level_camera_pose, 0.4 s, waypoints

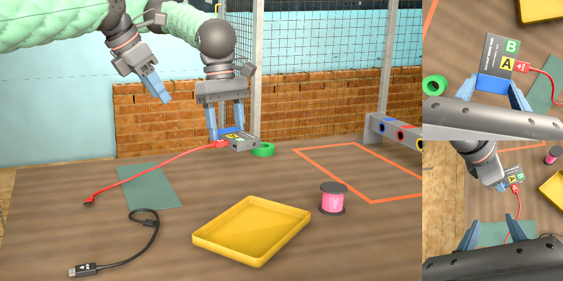R -108 214 969, 47 86 22, 43 -1 -90, 53. L 35 310 996, 12 97 -20, -85 -1 -52, 60. Camera 403, 0 31 95, 100 0 0
R473554492547586522543499410053 L509578499512597480415499448060

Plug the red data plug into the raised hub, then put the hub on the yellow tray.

R455544486546586522543500410058 L510578477515597482421501438050
